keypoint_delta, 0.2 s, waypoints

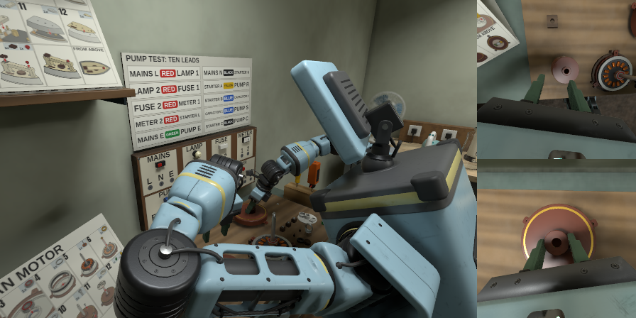R 59 576 1004, -38 90 20, 44 -1 90, 44. L -59 432 611, -14 97 21, 84 0 54, 45. Base. Camera 651, 0 33 94, 100 -1 0

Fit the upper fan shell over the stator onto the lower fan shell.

R507398502509499477471499468 L501499500 B499500500
